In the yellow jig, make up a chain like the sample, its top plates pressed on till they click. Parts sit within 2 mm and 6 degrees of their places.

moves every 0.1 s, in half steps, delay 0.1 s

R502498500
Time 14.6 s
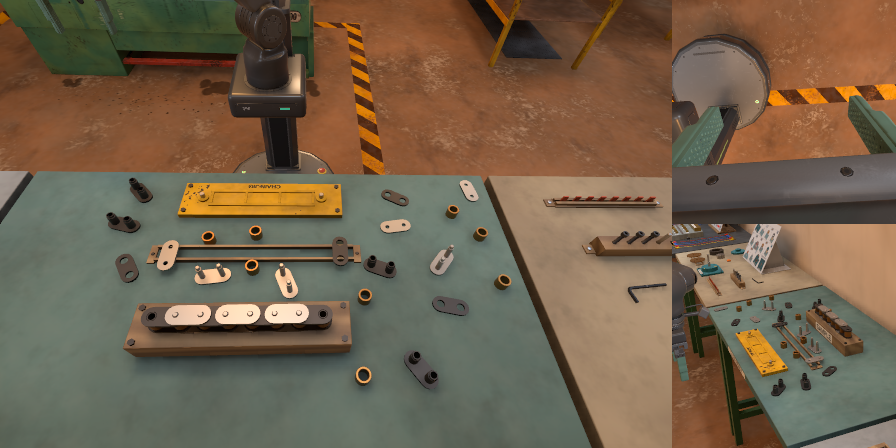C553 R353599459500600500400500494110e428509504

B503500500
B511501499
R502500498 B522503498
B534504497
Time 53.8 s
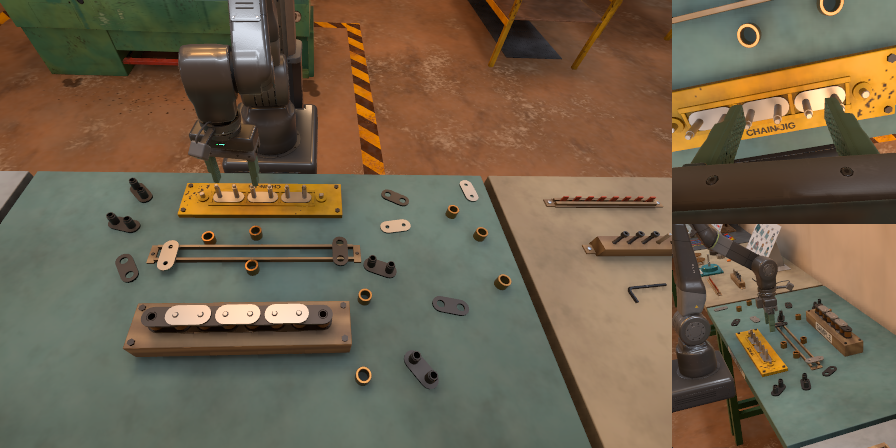C553 R455629366499600500400499510069e460506434

R578502427500520498500
R578502427500520498500
R580502428498522498500
R580500428498522500500
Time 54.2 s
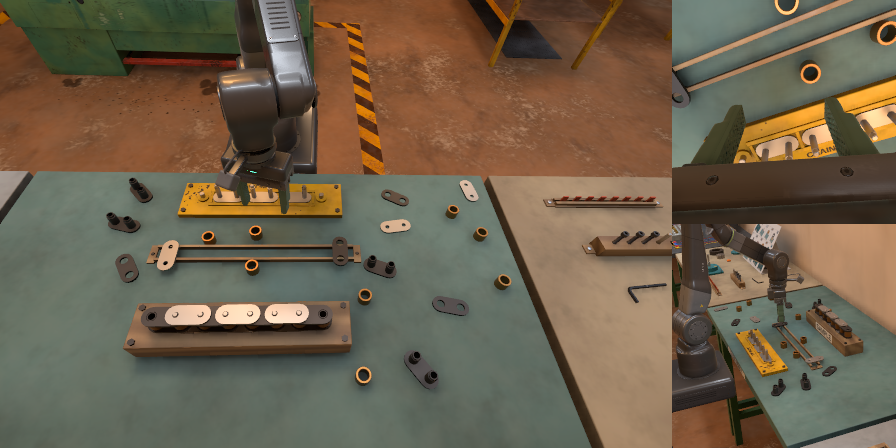C553 R472629350500600501403499525069e466508420

R578500427500520500500
R578502427500520498500
R576502427498522498500
R576500429498522500500
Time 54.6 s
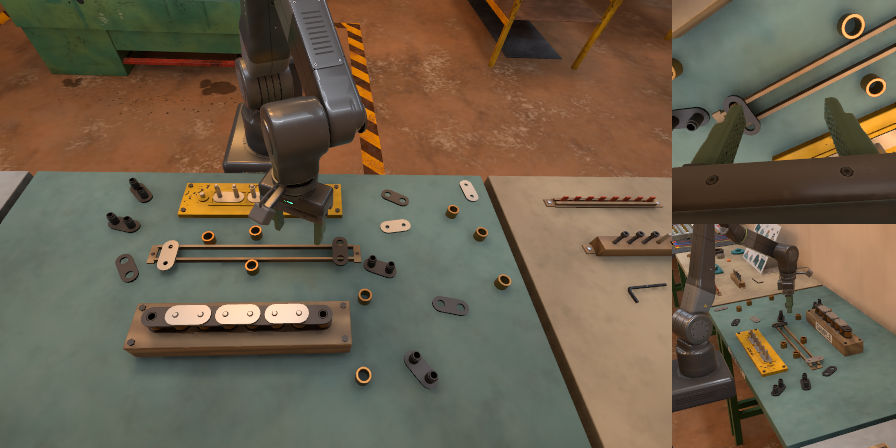C553 R489629334500600501408499540069e474513407

R578500429498520500500
R578500429500520498500
R576500429500520498500
R576500429498520500500
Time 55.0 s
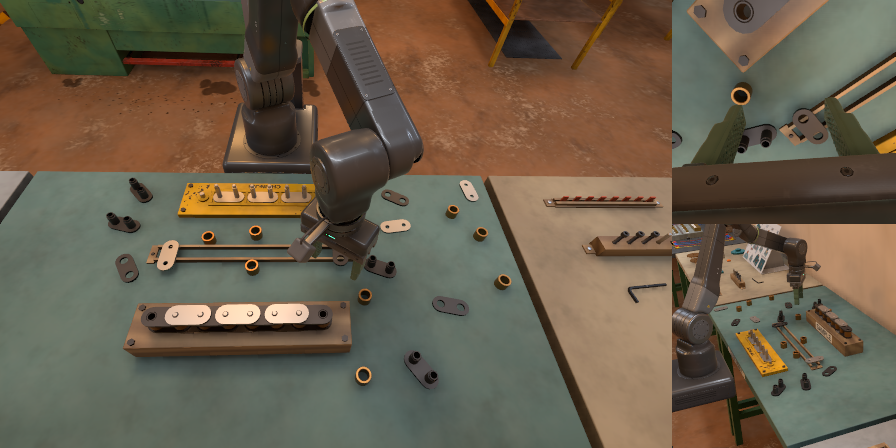C553 R507629318500600501416499554069e484519395

R576498431498520500500
R576498431498522498500
R576498429498522498500
R576498429500520500500
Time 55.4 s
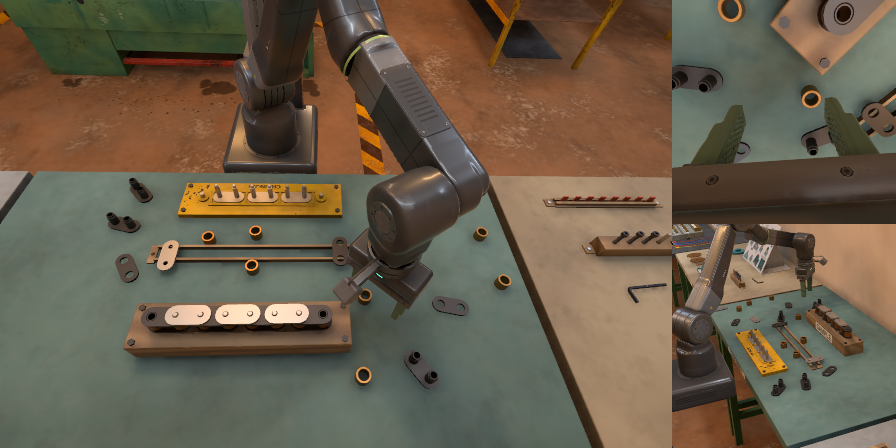C553 R524629302500600500426500567069e494530383

R576502431500518500500
R574506431498518498500
R560522443498516498500
R541552462498512500500
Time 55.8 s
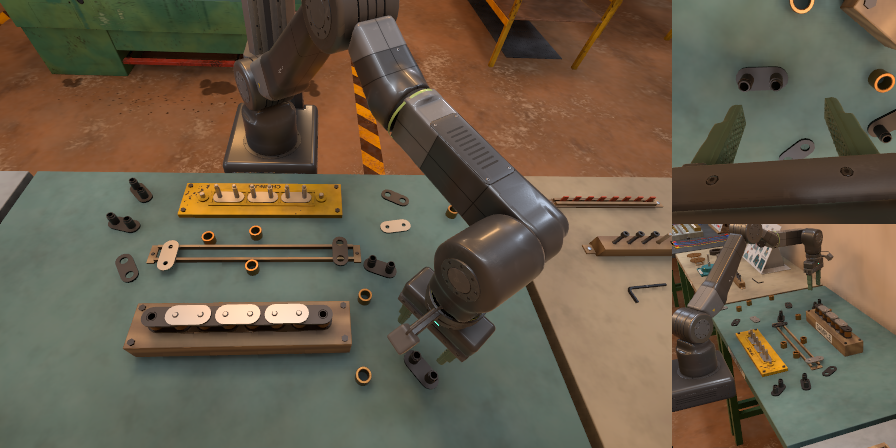C553 R540630287500600501436499577069e505545371

R521564481498508500500
R507552495
R498530502
R497512504
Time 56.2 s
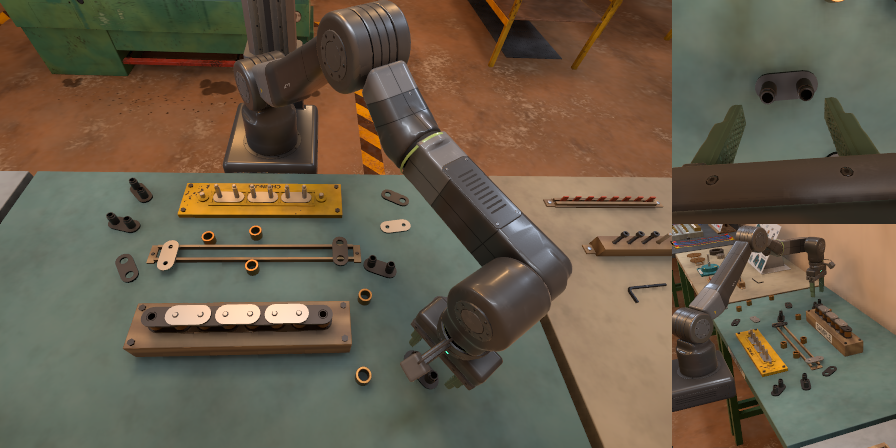C553 R544642283500600500440500580069e510556365

hold
hold
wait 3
R495496503
hold
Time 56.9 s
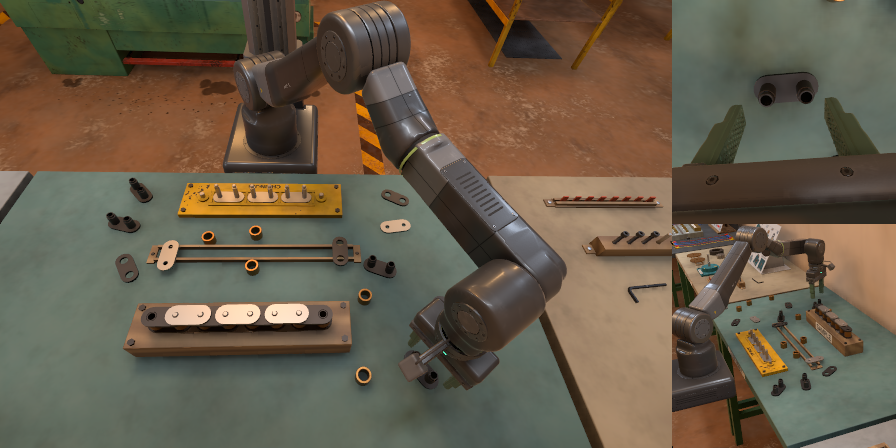C553 R544643283500600500440500580069e510556365

hold
hold
R498512502
R497526504
R497538504
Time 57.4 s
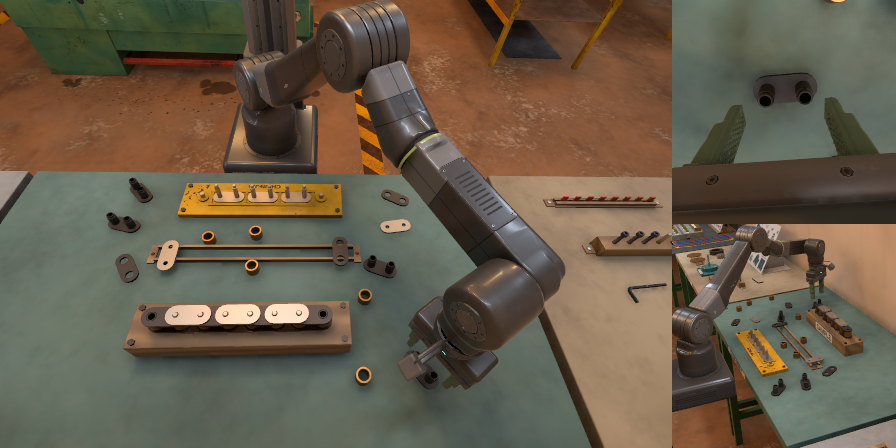C553 R544644283500600500440500580069e510556365

R497538504
R498532502
R498522502
R498512502
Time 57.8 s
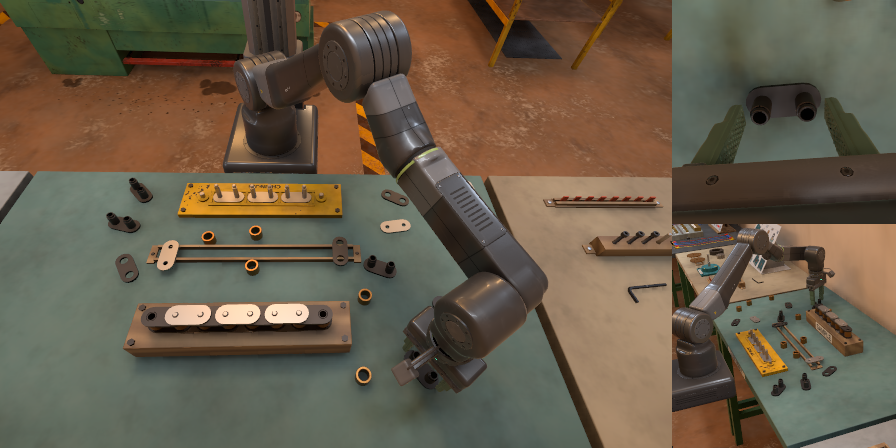C553 R544652284500600500440500580069e511559363

hold
hold
R500498502500500500460
R500498502500500500460
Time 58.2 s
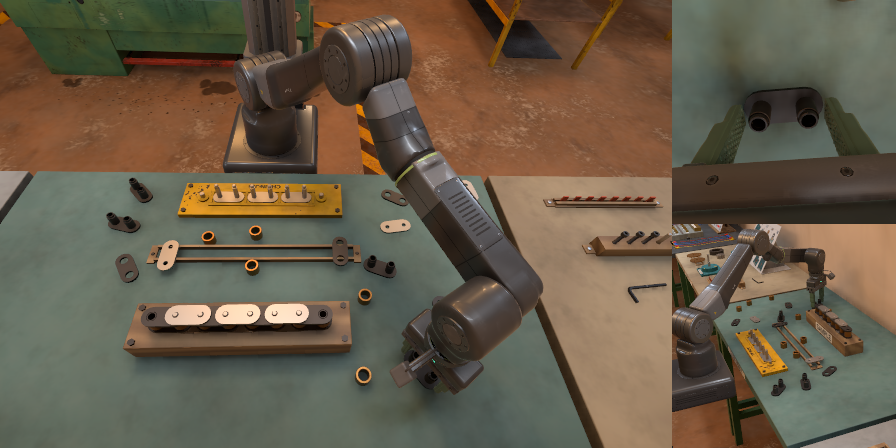C553 R544654284500600500440500580069e511559363

R498498502500500500460
R498496502500500500460
R498496502500500500490
R498496502500500500490
R498498502500500500490
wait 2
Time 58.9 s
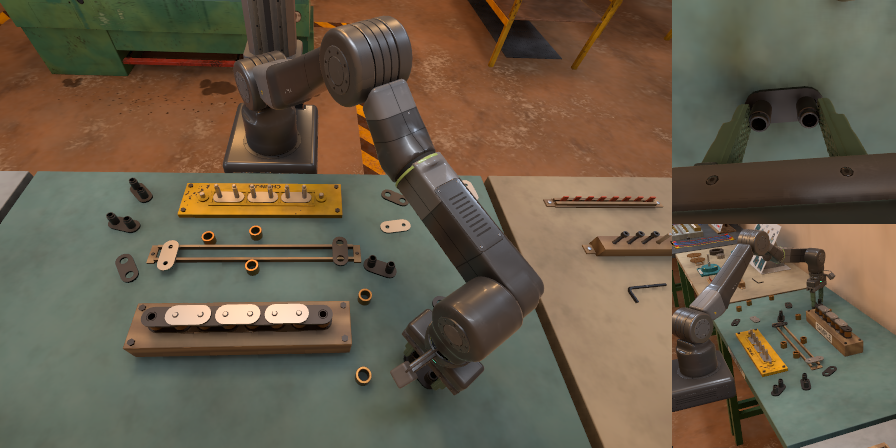C553 R544654284499600500440499580057e511560363

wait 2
R498480502
R497462506
R489444520498494498500
R477440541500488498500
